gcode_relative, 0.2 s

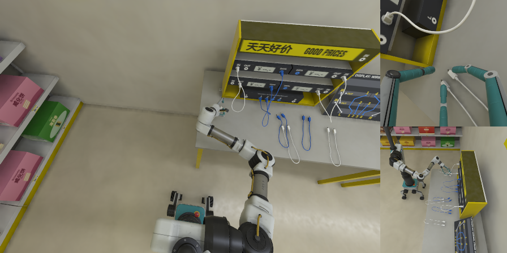R 794 -123 61, 70 -34 -63, -57 27 -78, 43, tips 0 -28 200, 24 14 199, -24 14 200. Base. Camera 149 4 960, 45 7 -89, 14 -99 0

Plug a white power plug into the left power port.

G91 G1 X5.0 Y-0.5 Z-12.2 A0.2 B0.1 C-0.7 S43.3
